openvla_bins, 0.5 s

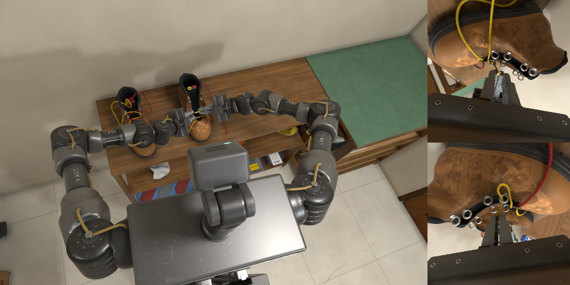R -52 -140 1244, -89 9 45, 23 93 29, 4. L -96 -116 1214, 47 -38 79, -24 -92 -30, 14. Base. Camera 1196, 10 -42 -90

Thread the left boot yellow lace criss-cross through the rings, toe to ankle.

128 121 132 149 178 151 0 119 128 130 135 93 120 33 128 128 128
